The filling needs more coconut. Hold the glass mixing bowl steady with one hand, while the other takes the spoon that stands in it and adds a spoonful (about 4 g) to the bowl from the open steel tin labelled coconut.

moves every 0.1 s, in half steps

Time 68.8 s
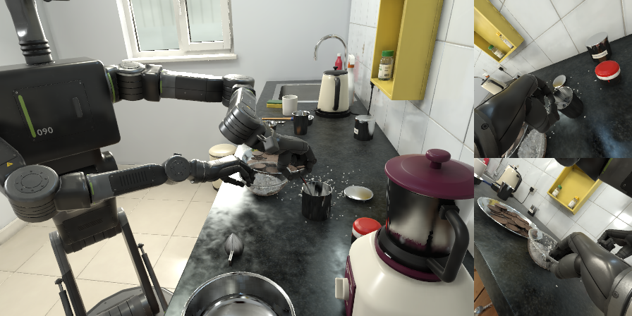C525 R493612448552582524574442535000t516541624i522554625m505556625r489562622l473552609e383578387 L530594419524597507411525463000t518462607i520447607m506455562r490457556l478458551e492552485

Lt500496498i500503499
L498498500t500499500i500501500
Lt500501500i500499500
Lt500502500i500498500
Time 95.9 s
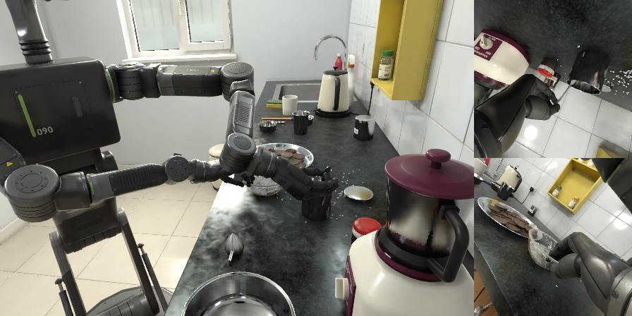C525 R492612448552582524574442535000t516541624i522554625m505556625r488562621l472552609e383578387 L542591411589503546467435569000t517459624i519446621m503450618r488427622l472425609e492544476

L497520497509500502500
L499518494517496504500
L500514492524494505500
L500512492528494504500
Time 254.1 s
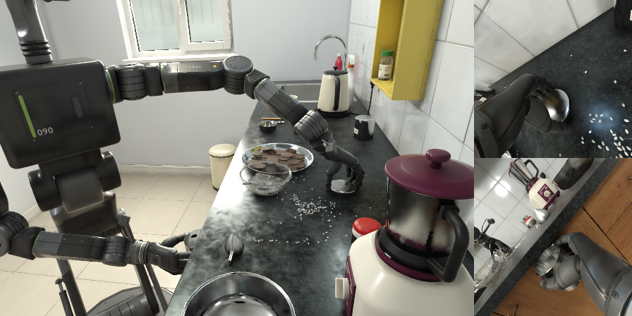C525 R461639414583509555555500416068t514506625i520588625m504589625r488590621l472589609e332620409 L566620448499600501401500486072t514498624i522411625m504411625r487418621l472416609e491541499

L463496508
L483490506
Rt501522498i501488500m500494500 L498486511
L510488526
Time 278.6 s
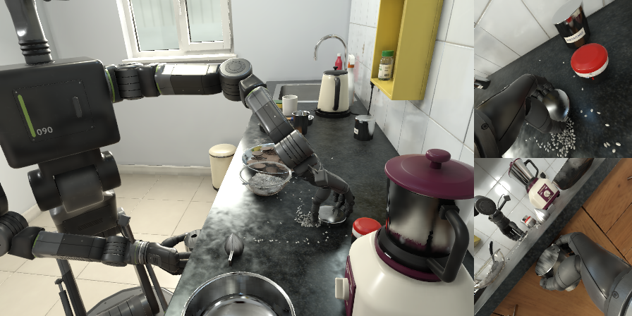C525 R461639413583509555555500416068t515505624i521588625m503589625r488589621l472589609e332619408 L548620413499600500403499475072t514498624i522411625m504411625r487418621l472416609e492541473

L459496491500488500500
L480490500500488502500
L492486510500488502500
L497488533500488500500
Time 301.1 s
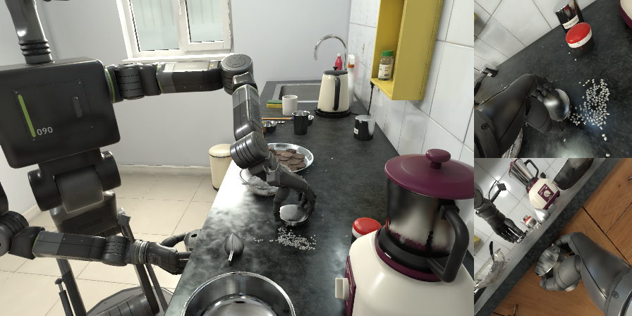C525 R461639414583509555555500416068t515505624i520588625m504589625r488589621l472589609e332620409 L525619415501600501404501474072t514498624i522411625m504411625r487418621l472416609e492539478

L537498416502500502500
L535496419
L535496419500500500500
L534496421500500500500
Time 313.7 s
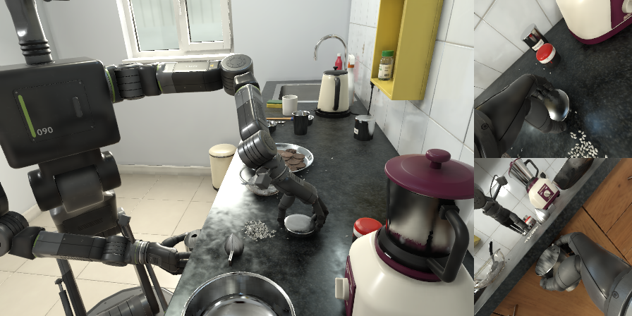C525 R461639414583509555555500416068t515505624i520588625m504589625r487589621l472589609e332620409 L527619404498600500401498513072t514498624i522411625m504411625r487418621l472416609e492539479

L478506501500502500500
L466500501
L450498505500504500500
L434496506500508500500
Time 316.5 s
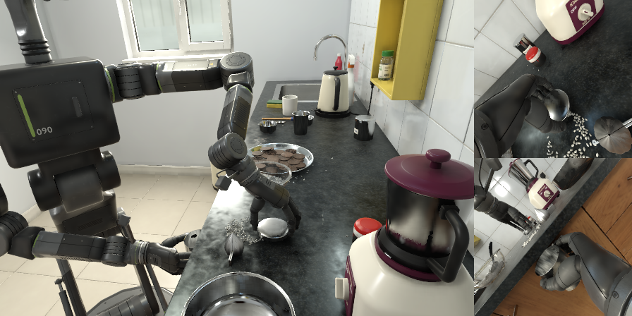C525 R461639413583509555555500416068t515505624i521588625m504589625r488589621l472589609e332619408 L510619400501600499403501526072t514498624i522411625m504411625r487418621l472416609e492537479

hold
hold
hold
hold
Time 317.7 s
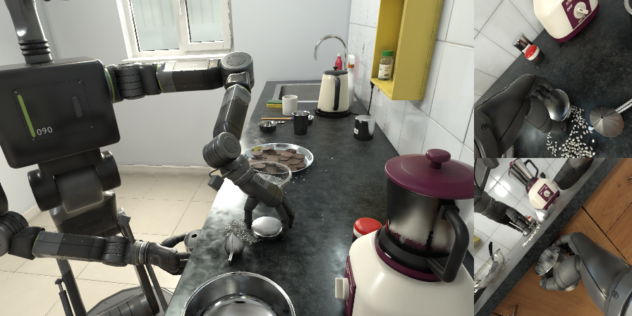C525 R461639413583509555555500416068t516506624i521588625m504589625r488589621l472589609e332619408 L507619402501600500404501528072t514498624i522411625m504411625r487418621l472416609e492537481

L412496538500512502500
L414498529500510502500
L425500514501510504500
L454506504
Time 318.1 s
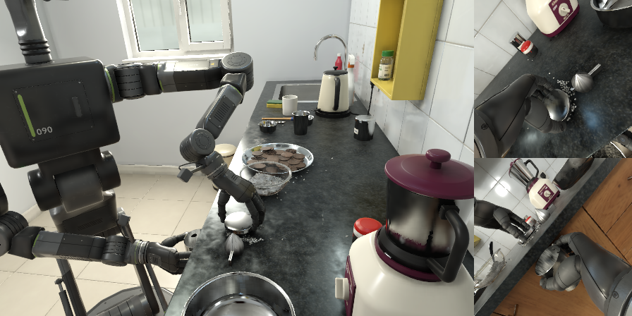C525 R461639414583509555555500416068t516506624i521588625m504589625r488589621l472589609e332619408 L488619409500600500407500536072t514498624i522411625m504411625r487418621l472416609e492538485

L478510501500504502500
L484508501
L480502502
L468500505
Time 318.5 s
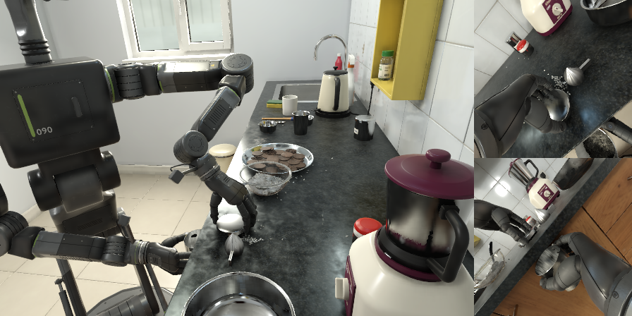C525 R461639414583509555555500416068t516506624i521588625m504589625r488589621l472589609e332619408 L484620409499600500407499538072t514498624i522411625m504411625r487418621l472416609e492539484

L456500506e500496484
L448500505
L448500507
Rt500522498i500488500 L446500508
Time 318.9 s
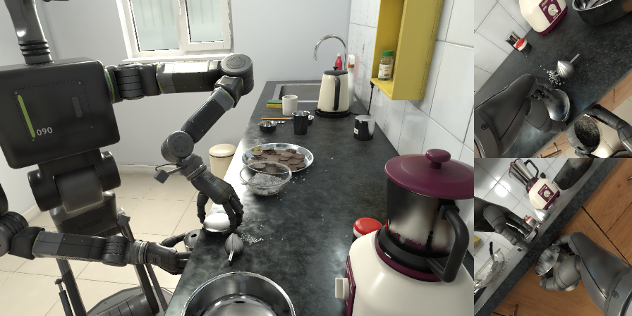C525 R461639414583509555555500416068t516506624i521588625m504589625r488589621l472589609e332620409 L474620411499600500407499538072t514498624i522411625m504411625r487418621l472416609e492539480

L448500507
L448500507
L449500509
L456500506
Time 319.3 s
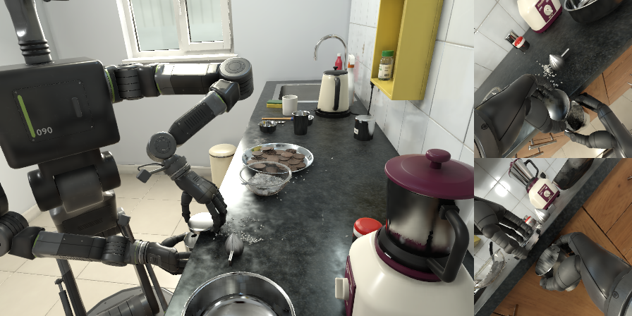C525 R461639414583509555555500416068t515506624i521588625m504589625r488589621l472589609e332620409 L464620413499600500407499538072t514498624i522411625m504411625r487418621l472416609e492541474

L466498503
L484492500
L503486497
L531488493
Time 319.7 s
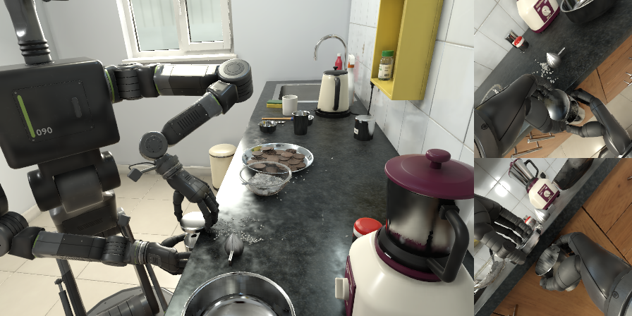C525 R461639414583509555555500416068t515506624i521588625m504589625r488589621l472589609e332620409 L460619413499600500407499538072t514498624i522411625m504411625r487418621l472416609e491541472

L554494492
L574498490502500498500
L584498490
L590496489
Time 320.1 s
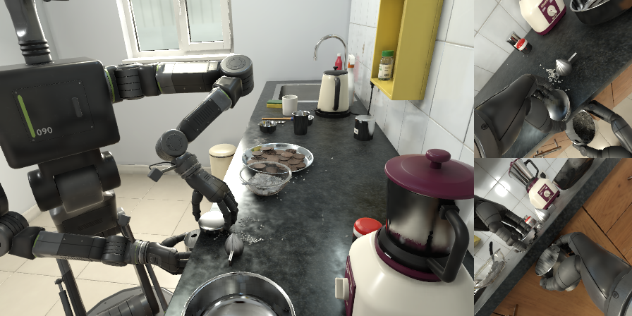C525 R461639414583509555555500416068t515506624i521588625m504589625r488589621l472589609e332620409 L472619411499600501407499538072t514498624i522411625m504411625r487418621l472416609e492539480

L590496489
L588498483
L584498471502500498500e500490500
L571496452e500488471
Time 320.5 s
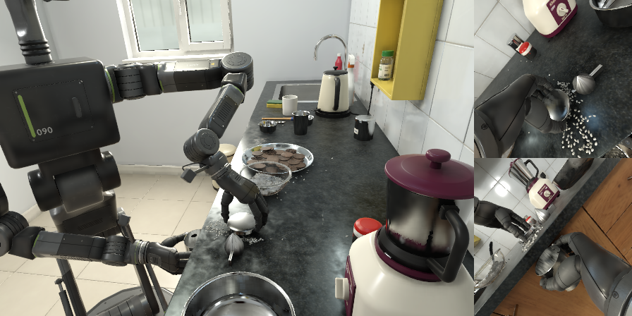C525 R461639414583509555555500416068t515506624i521588625m504589625r488589621l472589609e332620409 L493619407499600501407499538072t514498624i522411625m504411625r487418621l472416609e492538485

L559496434
L543498433
L530496442
L515496466500500498500
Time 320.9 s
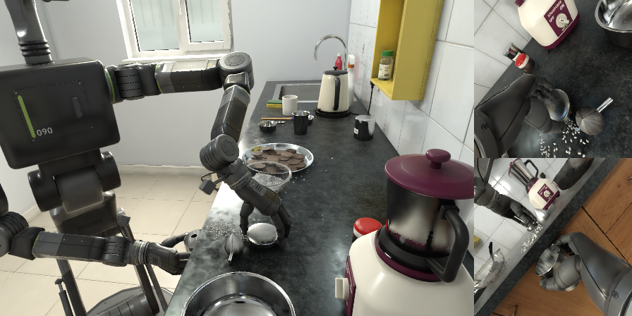C525 R461639413583509555555500416068t515506624i521588625m504589625r488589621l472589609e332620409 L504619394500600502407499538072t514498624i522411625m504411625r487418621l472416609e492537474

hold
hold
hold
hold
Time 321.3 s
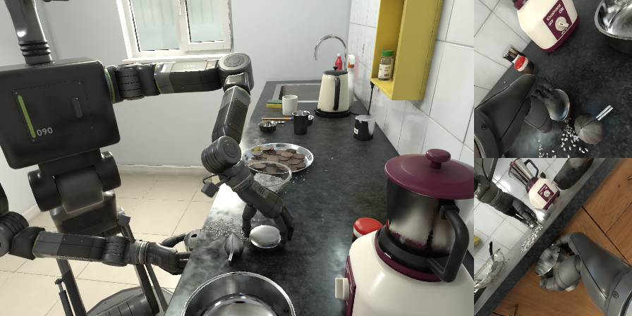C525 R461639414583509555555500416068t515506624i521588625m504589625r488589621l472589609e332620409 L505619393500600502407500538072t514498624i522411625m504411625r487418621l472416609e491537473

hold
hold
L497506503
L493512508
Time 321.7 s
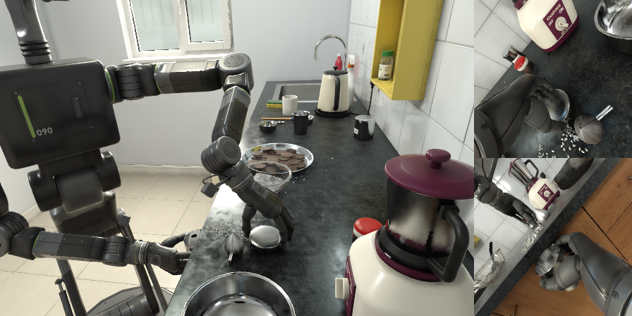C525 R461639413583509555555500416068t515506624i521588625m504589625r488589621l472589609e332620409 L505619393500600502408500538072t514498624i522411625m504411625r487418621l472416609e491537473

L491508514
L486500519
L475498534
L465498545500500502500
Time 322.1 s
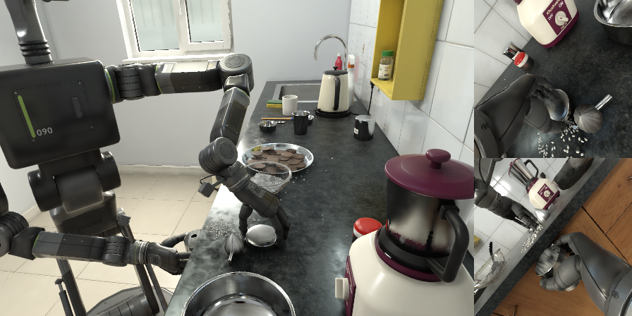C525 R461639413583509555555500416068t515506624i521588625m504589625r488589621l472589609e332620409 L503621396501600502407500538072t514498624i522411625m504411625r487418621l472416609e492538477

L457498546
L452498541498500502500
L458498532
L468498521
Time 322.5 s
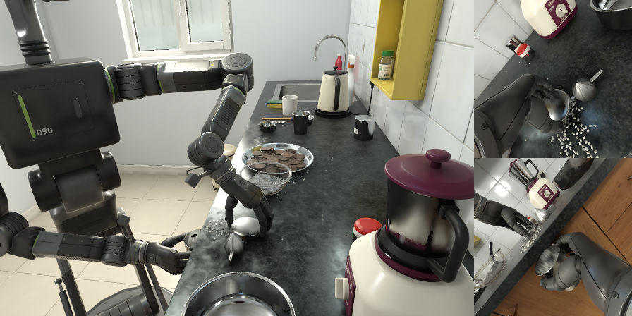C525 R461639414583509555555500416068t515506624i521588625m504589625r488589621l472589609e332620409 L493620406499600501407499538072t514498624i522411625m504411625r487418621l472416609e492538484

L484492512
L500488510
L516488517498500500500
L524494527e501492541
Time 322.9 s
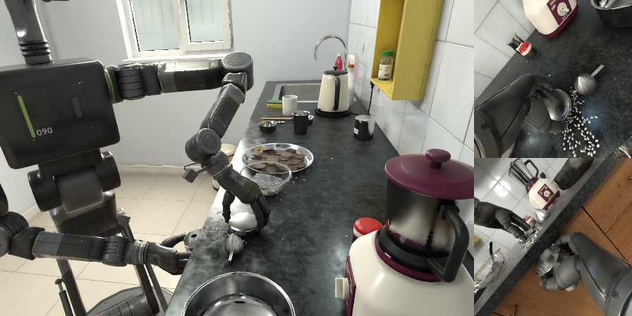C525 R461639413583509555555500416068t515506624i521588625m504589625r488589621l472589609e332620409 L493619409499600500407499538072t514498624i522411625m504411625r487418621l472416609e492538487

L530498534496500501500
L527498531
L514504517
L498510502
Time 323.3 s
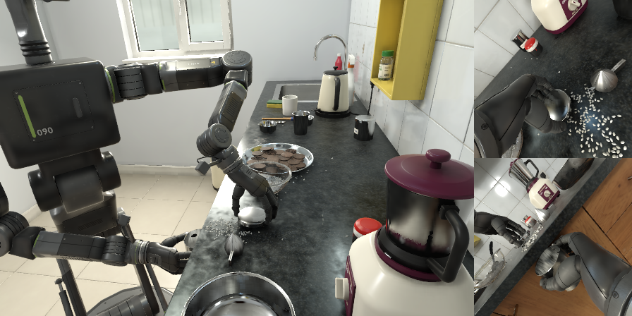C525 R461639414583509555555500416068t515506624i521588625m504589625r488589621l472589609e332620409 L498619415498600499408499538072t514498624i522411625m504411625r487418621l472416609e492538495

L489508494
L482500492
L469498488
L457500483
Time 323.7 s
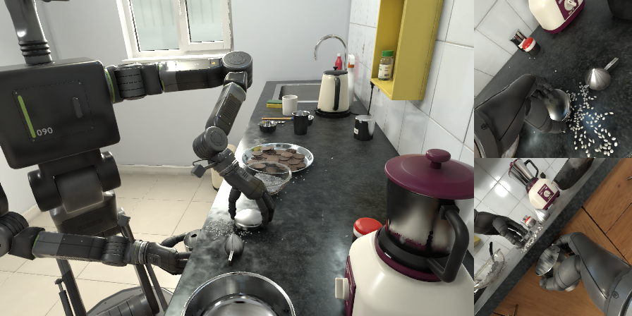C525 R461639414583509555555500416068t515506624i521588625m504589625r488589621l472589609e332620409 L495620413499600499407499538072t514498624i522411625m504411625r487418621l472416609e492538493

L452500478
L454500477
L464498483
L473498488498500500500
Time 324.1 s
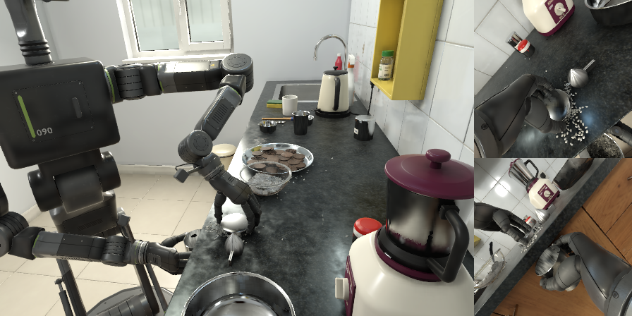C525 R461639414583509555555500416068t515506624i521588625m504589625r488589621l472589609e332620409 L486620409499600499407499538072t514498624i522411625m504411625r487418621l472416609e492539485

L488494492
L505486497
L525488501502500498500
L539494502
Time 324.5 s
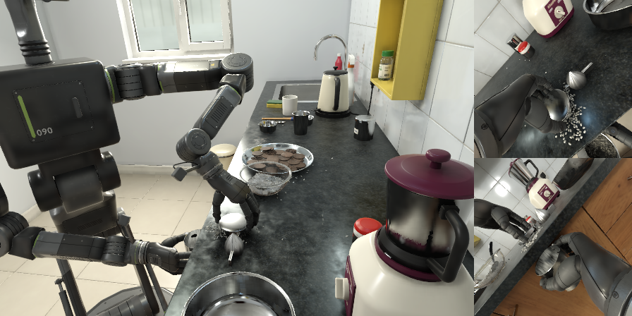C525 R461639414583509555555500416068t515506624i521588625m504589625r488589621l472589609e332620409 L487619409499600498407500538072t514498624i522411625m504411625r487418621l472416609e492539485

L552496493502500498500
L558496483e500490500
L555496478501500496500
L542498478
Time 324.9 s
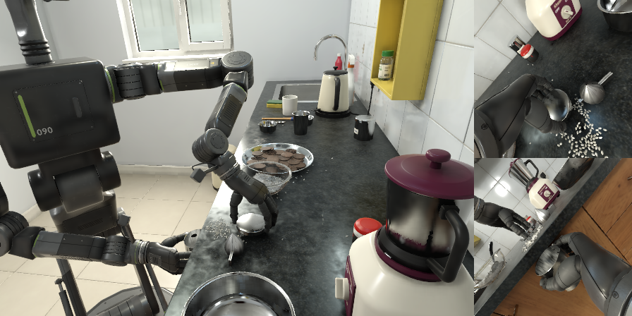C525 R461639414583509555555500416068t515506624i521588625m504589625r488589621l472589609e332620409 L497619407500600499407500538072t514498624i522411625m504411625r487418621l472416609e492537486

L524498487
hold
hold
hold
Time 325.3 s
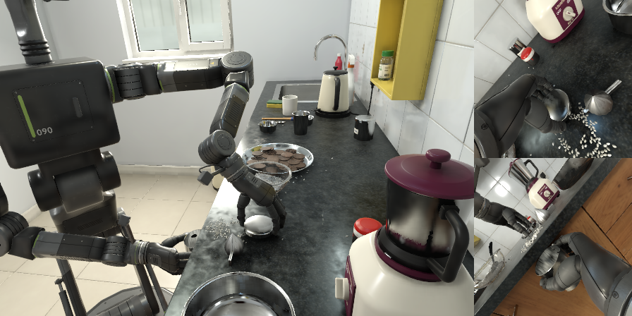C525 R461639414583509555555500416068t515506624i521588625m504589625r488589621l472589609e332620409 L502619404501600500407501538072t514498624i522411625m504411625r487418621l472416609e492537485

hold
hold
hold
hold
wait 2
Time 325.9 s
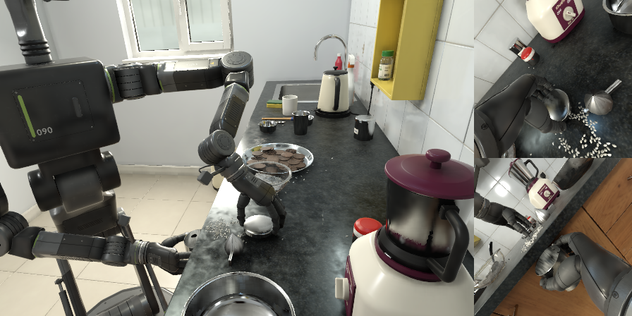C525 R461639414583509555555500416068t515506624i521588625m504589625r488589621l472589609e332620409 L502619404501600499407501538072t514498624i522411625m504411625r487418621l472416609e492537485

hold
L477498509
L455496520
L438496526
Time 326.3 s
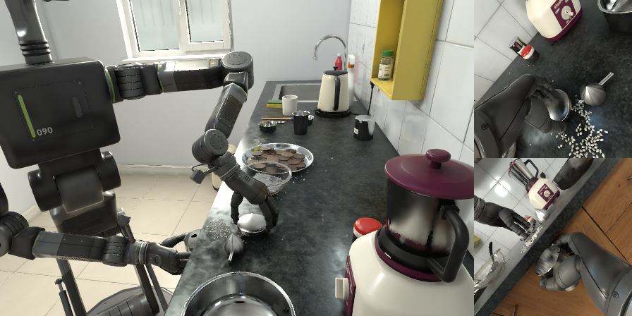C525 R461639414583509555555500416068t515506624i521588625m504589625r488589621l472589609e332620409 L496619407501600499407502538072t514498624i522411625m504411625r487418621l472416609e492537486

L427498524
L421498515500500502500
L422498507
L429498503500502502500
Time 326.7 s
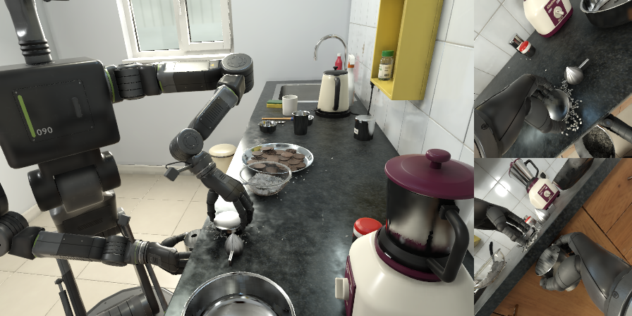C525 R461639414583509555555500416068t515506624i521588625m504589625r488589621l472589609e332620409 L481619410501600499407501538072t514498624i522411625m504411625r487418621l472416609e492539484

L441500503500500502500
L464504502
L480510500500498502500e498500482
L486508501500496502500
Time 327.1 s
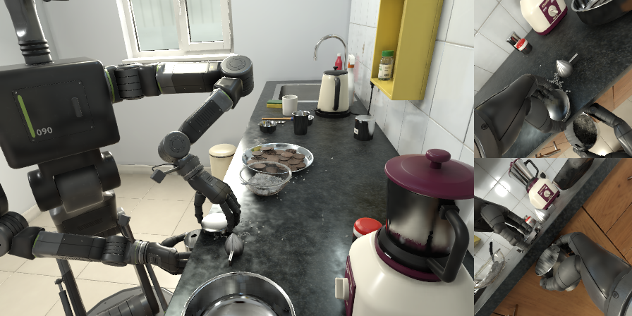C525 R461639414583509555555500416068t515506624i521588625m504589625r488589621l472589609e332620409 L474620411500600499407500537072t514498624i522411625m504411625r487418621l472416609e492540479

L482502502500492500500
L470500504502490500500
L459500507502488500500
L455500508500488500500
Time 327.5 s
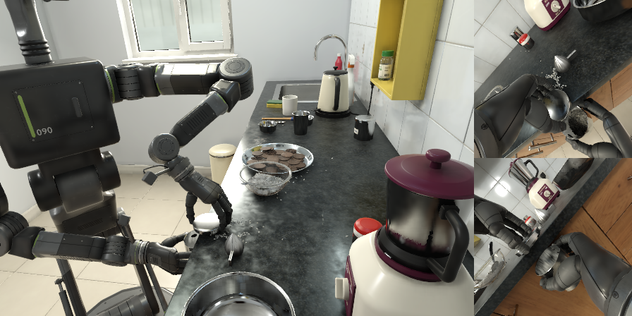C525 R461639414583509555555500416068t515506624i521588625m504589625r488589621l472589609e332620409 L467620412500600500405500530072t514498624i522411625m504411625r487418621l472416609e492541474

Rt500522499m499494500r501496500 L453500508500488500500
L452500506500488500500
L454500506502488500500
L461498507502488500500
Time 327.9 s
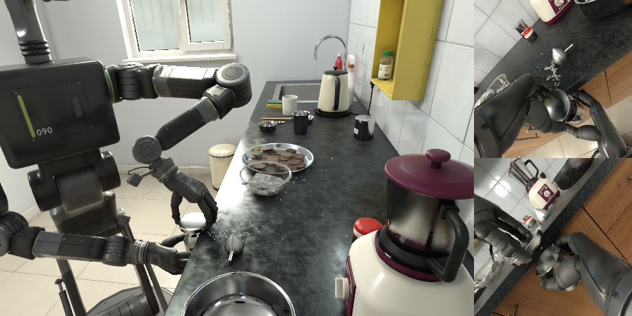C525 R461639414583509555555500416068t515505624i521588625m503589625r488589621l472589609e332620409 L459620413500600500403500522072t514498624i522411625m504411625r487418621l472416609e490544466

L470498504500488500500
L485492499500488500500
L503486493500488502500
L523488483502488500500
